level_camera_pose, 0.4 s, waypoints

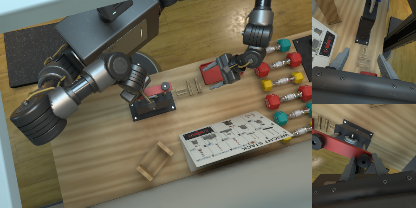R -66 941 214, 0 100 0, -60 0 -80, 41. L 227 1025 300, -62 77 -18, -29 -1 96, 72. Base. Camera 1311, 0 98 18, 100 0 0
R484735303500600500440500420041 L557756325438577482471499596072 B500500500

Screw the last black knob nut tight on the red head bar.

R484735303500600500523500403041
